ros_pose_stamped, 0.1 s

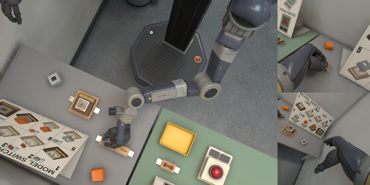R 410 -427 334, 0 0 -100, 100 0 0, 96, tips 15 -12 123, 21 106 124, 4 106 125, -13 107 122, -28 104 102. L 665 13 45, 60 -47 -64, -62 -79 0, 0, tips 16 -35 124, 16 -57 126, 6 -43 74, -10 -41 65, -21 -39 59. Base. Camera 594 125 1171, -15 -9 -98, -53 85 0
right_pose: {position: {x: 0.4102, y: -0.4274, z: 0.3336}, orientation: {x: -0.707, y: -0.707, z: 0.000, w: 0.001}}
right_gripper: {position: 0.0960}
right_thumb: {thumb_x: 0.0149, thumb_y: -0.0120, thumb_z: 0.1231}
right_index: {index_x: 0.0211, index_y: 0.1056, index_z: 0.1242}
right_middle: {middle_x: 0.0039, middle_y: 0.1063, middle_z: 0.1253}
right_ring: {ring_x: -0.0126, ring_y: 0.1067, ring_z: 0.1216}
right_little: {little_x: -0.0281, little_y: 0.1044, little_z: 0.1022}
left_pose: {position: {x: 0.6651, y: 0.0129, z: 0.0450}, orientation: {x: 0.856, y: -0.297, z: 0.399, w: 0.139}}
left_gripper: {position: 0.0000}
left_thumb: {thumb_x: 0.0158, thumb_y: -0.0350, thumb_z: 0.1244}
left_index: {index_x: 0.0162, index_y: -0.0566, index_z: 0.1260}
left_middle: {middle_x: 0.0061, middle_y: -0.0434, middle_z: 0.0735}
left_ring: {ring_x: -0.0096, ring_y: -0.0406, ring_z: 0.0652}
left_little: {little_x: -0.0212, little_y: -0.0389, little_z: 0.0589}
base: {forward: 0.0000, left: 0.0000, turn_left: 0.000}

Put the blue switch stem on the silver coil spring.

right_pose: {position: {x: 0.4102, y: -0.4276, z: 0.3336}, orientation: {x: -0.707, y: -0.707, z: 0.000, w: 0.001}}
left_pose: {position: {x: 0.6657, y: 0.0128, z: 0.0551}, orientation: {x: 0.857, y: -0.297, z: 0.399, w: 0.139}}
left_gripper: {position: 0.0005}
left_thumb: {thumb_x: 0.0167, thumb_y: -0.0525, thumb_z: 0.1179}
left_index: {index_x: 0.0192, index_y: -0.0369, index_z: 0.1181}
left_middle: {middle_x: 0.0061, middle_y: -0.0434, middle_z: 0.0706}
left_ring: {ring_x: -0.0096, ring_y: -0.0406, ring_z: 0.0627}
left_little: {little_x: -0.0201, little_y: -0.0388, little_z: 0.0568}
base: {forward: -0.0001, left: -0.0002, turn_left: 0.000}
